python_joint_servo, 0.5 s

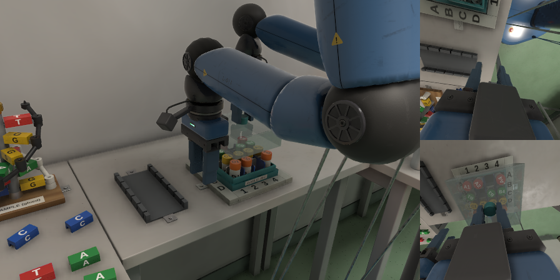R joints -39 5 102 0 -107 39, 380 25 161, 0 -1 -100, 0 -100 1, 29. L joints -1 -27 123 0 -95 -89, 268 211 113, 0 0 -100, -100 0 0, 38. Torso joints 819. Base. Camera -217 525 452, 75 -51 -42, -55 -84 3
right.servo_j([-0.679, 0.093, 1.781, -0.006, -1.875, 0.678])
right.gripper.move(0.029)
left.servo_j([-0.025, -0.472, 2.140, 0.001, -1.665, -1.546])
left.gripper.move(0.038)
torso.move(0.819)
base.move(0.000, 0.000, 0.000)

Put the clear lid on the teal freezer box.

right.servo_j([-0.718, 0.080, 1.766, 0.000, -1.844, 0.722])
right.gripper.move(0.000)
left.servo_j([-0.023, -0.474, 2.141, 0.001, -1.663, -1.548])
